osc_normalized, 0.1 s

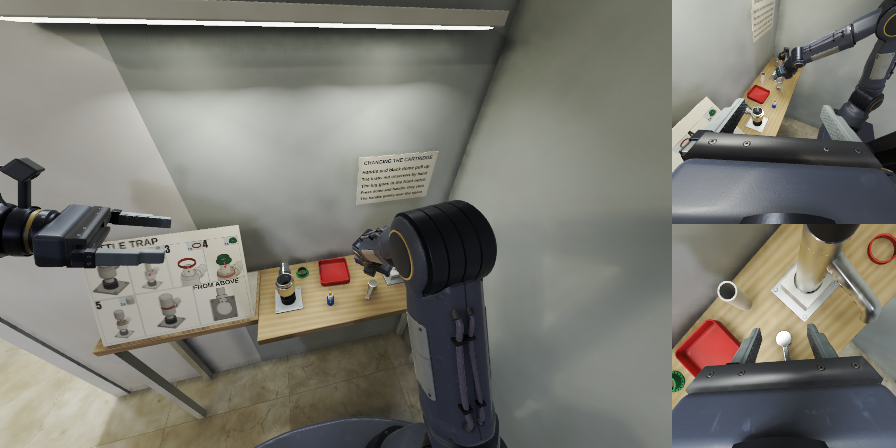R 531 -240 92, 36 -31 -88, -64 -77 1, 66. L 398 237 425, 24 -87 -42, -94 -32 12, 110. Base. Camera 57 -14 684, 77 -14 -62, -17 -98 0

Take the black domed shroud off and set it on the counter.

[0.019, -0.042, 0.139, 0.001, 0.001, 0.099, -0.19, -0.001, -0.002, 0.001, 0.000, 0.000, 0.000, -1.00, 0.000, 0.000, 0.000]
